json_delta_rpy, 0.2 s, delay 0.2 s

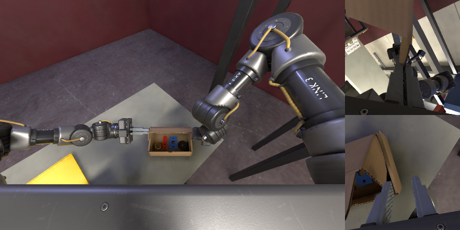R 378 -138 190, 30 -1 -95, -8 -100 -1, 28. L 390 120 235, -1 -100 0, 72 0 69, 2. Base. Head 0 56. Camera 121 2 764, 56 0 -83, 0 -100 0

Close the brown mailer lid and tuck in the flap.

{"right": {"position": {"x": -37.1, "y": 13.3, "z": -15.1}, "rotation": {"roll": 5.6, "pitch": -0.2, "yaw": 3.0}, "grip": 0.00}, "left": {"position": {"x": -10.7, "y": 0.1, "z": -18.7}, "rotation": {"roll": -0.1, "pitch": -18.8, "yaw": 0.2}, "grip": 0.00}}
